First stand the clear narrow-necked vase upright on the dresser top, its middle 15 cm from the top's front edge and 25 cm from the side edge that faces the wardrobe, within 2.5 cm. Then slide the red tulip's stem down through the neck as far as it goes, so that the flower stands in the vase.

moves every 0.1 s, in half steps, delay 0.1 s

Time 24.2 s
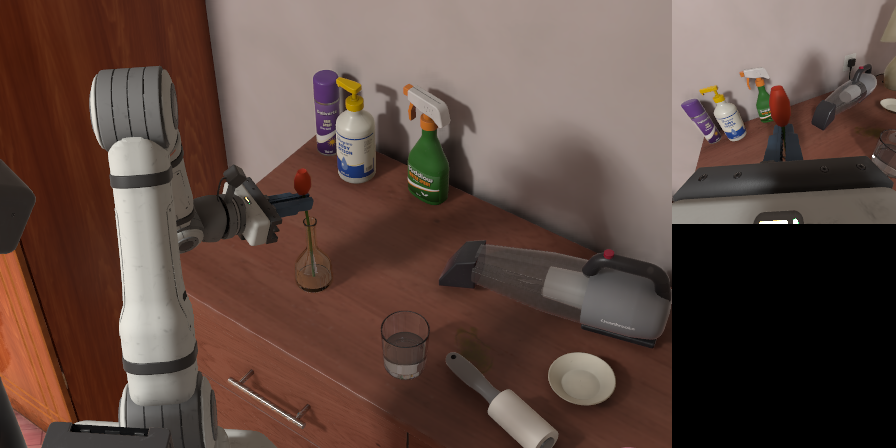C543 R474802588583525549549506413004e428704520

R500500500500500500516
hold
hold
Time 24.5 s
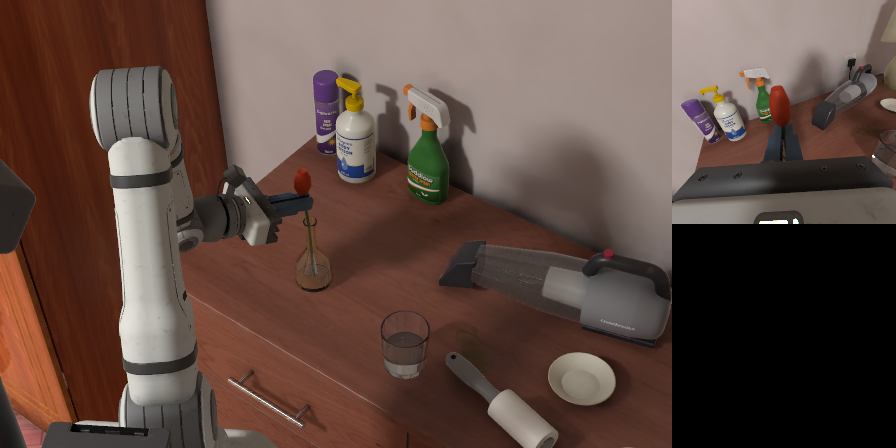C543 R474802588583525549549506413008e428704520

hold
hold
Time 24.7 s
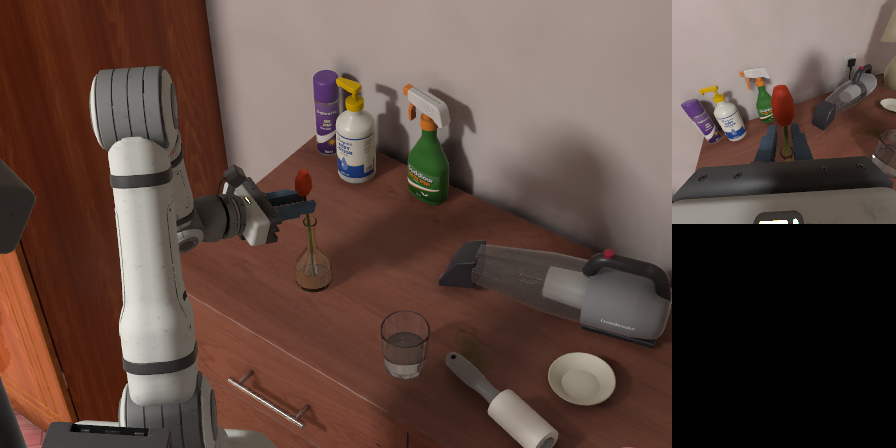C543 R474802588583525549549506413020e428704520

hold
R492500493500500500540
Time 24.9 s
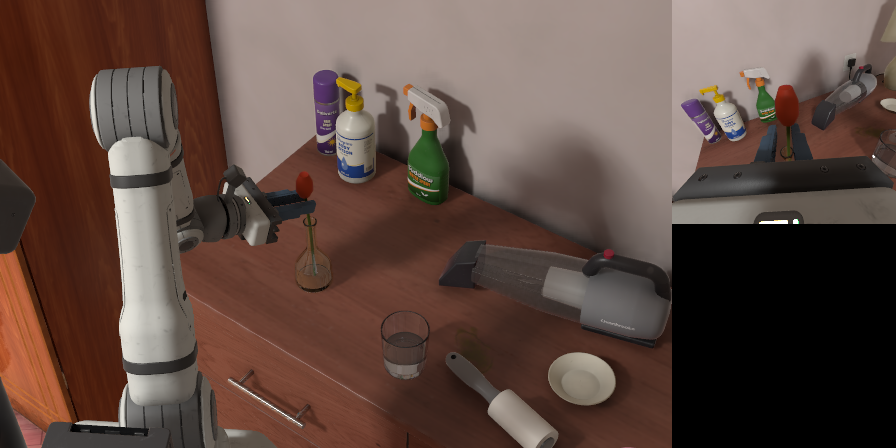C543 R474802588583525549549506413020e428704520

R479500486500500500540
R460496476500500500540
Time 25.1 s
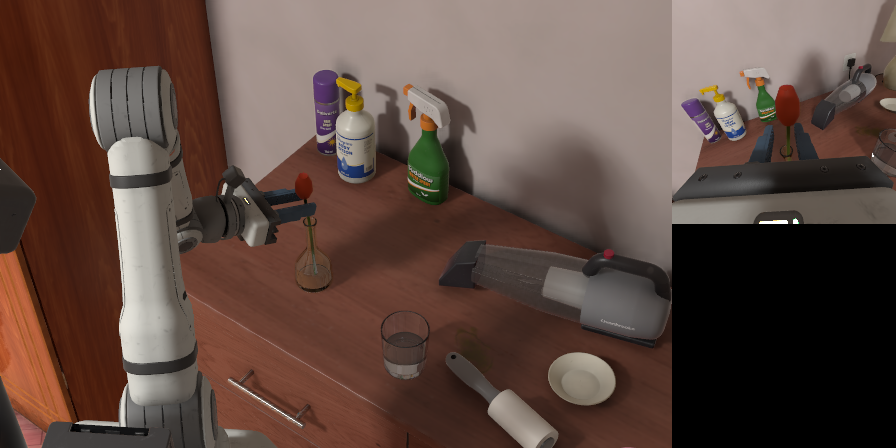C543 R473803587583525549549506413033e427703520

R444492467500500500532
R434486461
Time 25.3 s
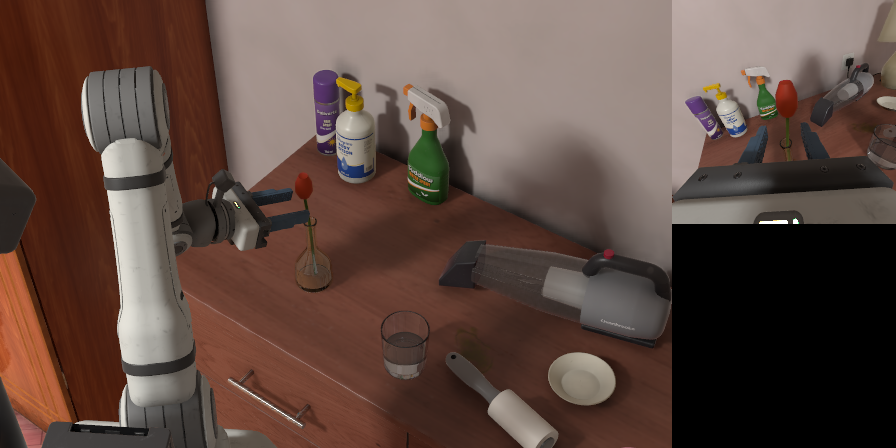C543 R468802585583525549550506413051e425703519

R433478461
R440474466
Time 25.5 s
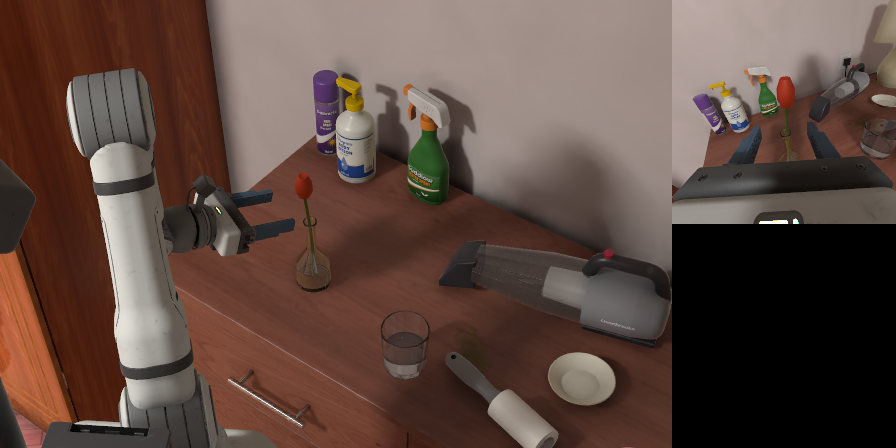C543 R461801580583525549550506413069e422702516

R451474471
R470482482
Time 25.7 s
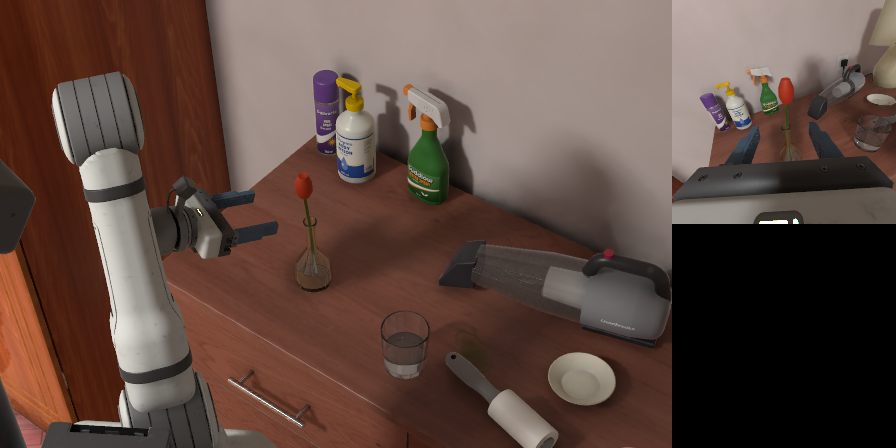C543 R455798577583525549550506413070e419700511

R486490493
hold
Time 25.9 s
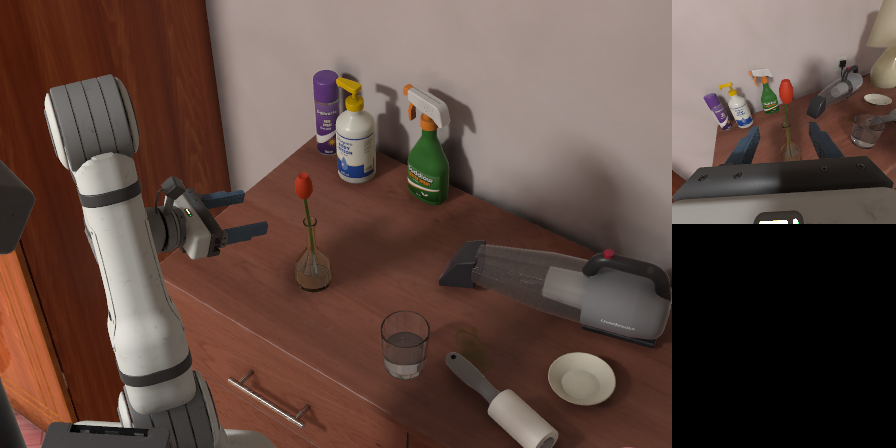C543 R453796575583525549550506413070e418698508

hold
hold
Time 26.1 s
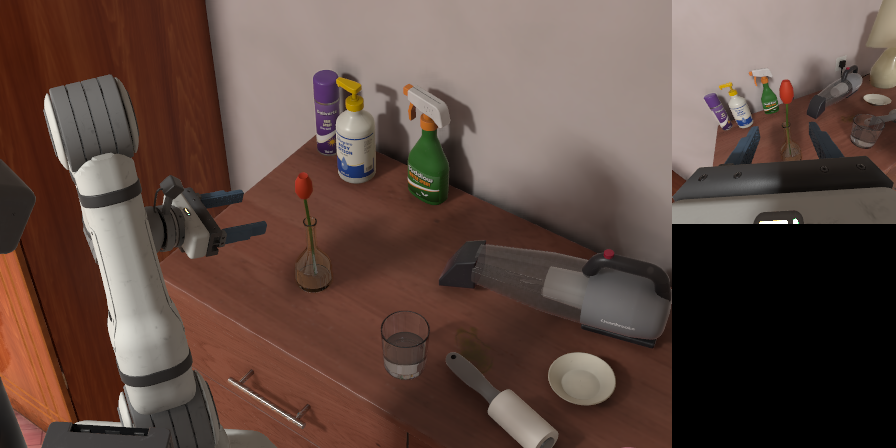C543 R452796575583525549549506413070e418698507

hold
hold
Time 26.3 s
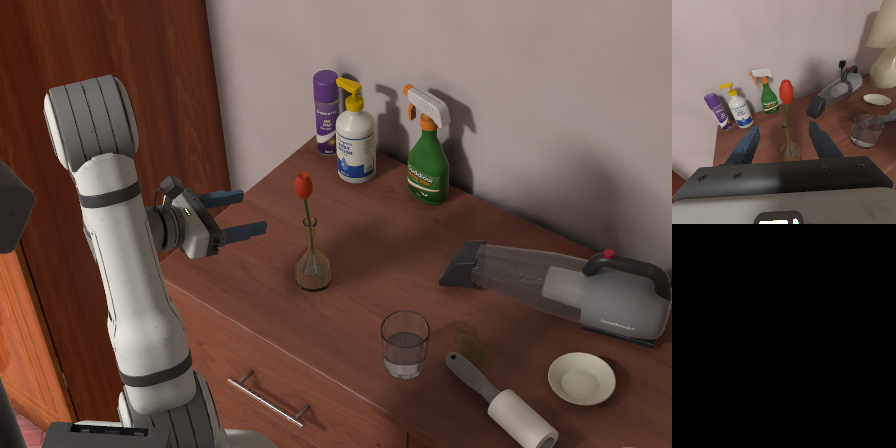C543 R452796575583525549549506413070e418698507

hold
hold
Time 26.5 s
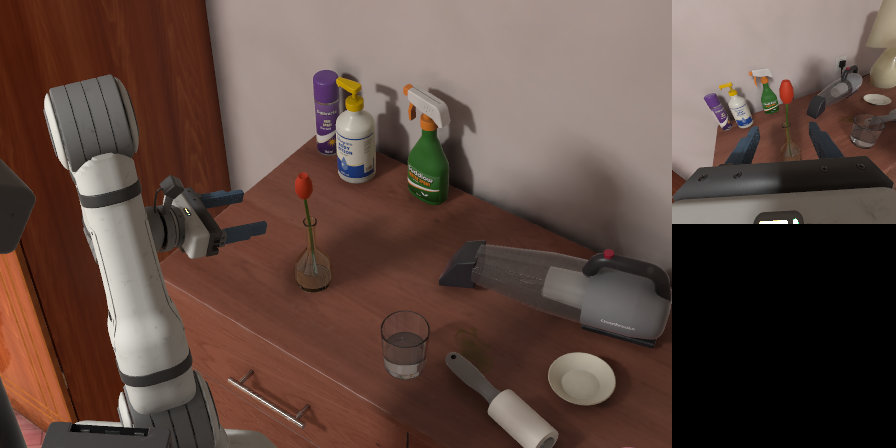C543 R452796575583525549549506413070e418698507

hold
hold
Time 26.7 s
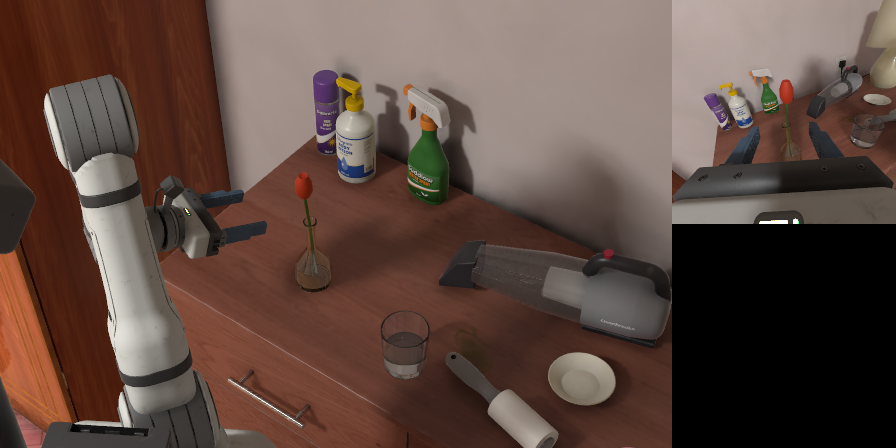C543 R452796575583525549549506413070e418698507

done
